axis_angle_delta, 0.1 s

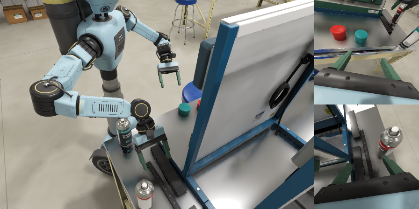R 456 -564 134, 43 -44 -79, -72 -70 1, 90. L 417 -85 118, 38 -74 -56, -89 -45 -1, 86. Camera 530 -920 793, -16 69 -71, 97 24 2

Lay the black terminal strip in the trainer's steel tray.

right position: 0.4 -0.4 -2.0; rotation: 0.00 0.00 1.00 0.5; gripper: 5.0
left position: 0.0 0.0 0.0
